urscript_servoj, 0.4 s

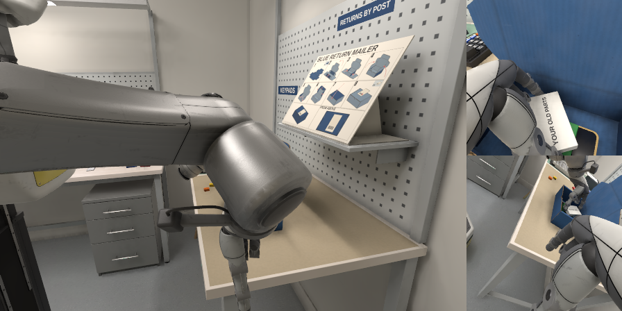R joints 60 93 -65 111 129 -57 -61, 523 -399 140, 0 0 -100, 17 99 0, 67, tips 9 -6 134, 16 107 135, 7 47 80, -11 43 72. L joints 69 32 -86 106 28 -87 146, 675 1 50, 27 -34 -90, -75 -66 3, 58, tips 10 0 134, 17 -100 136, 7 -49 68, -11 -47 60. Torso joints 731. Base. Camera 455 -704 425, 21 94 -28, 97 -22 -2
servoj([1.0477, 1.6266, -1.1398, 1.9300, 2.2469, -0.9949, -1.0695]) # right
rq_move(90) # right
set_thumb([0.009, -0.006, 0.134]) # right
set_index([0.016, 0.107, 0.135]) # right
set_middle([0.007, 0.047, 0.080]) # right
set_ring([-0.011, 0.043, 0.072]) # right
servoj([1.2029, 0.5605, -1.5016, 1.8479, 0.4883, -1.5188, 2.5544]) # left
rq_move(111) # left
set_thumb([0.010, 0.000, 0.134]) # left
set_index([0.017, -0.100, 0.136]) # left
set_middle([0.007, -0.049, 0.068]) # left
set_ring([-0.011, -0.047, 0.060]) # left
set_torso([0.731])
set_base([0.000, 0.000, 0.0000])

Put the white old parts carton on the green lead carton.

servoj([1.0472, 1.6259, -1.1399, 1.9283, 2.2476, -0.9954, -1.0709]) # right
rq_move(91) # right
set_thumb([0.009, -0.006, 0.133]) # right
set_ring([-0.011, 0.044, 0.071]) # right
servoj([1.1945, 0.5576, -1.5055, 1.8399, 0.4759, -1.5125, 2.5557]) # left
rq_move(149) # left
set_thumb([0.009, -0.010, 0.135]) # left
set_index([0.017, -0.091, 0.136]) # left
set_middle([0.007, -0.048, 0.068]) # left
set_ring([-0.011, -0.046, 0.061]) # left
set_base([0.000, 0.000, 0.0001])
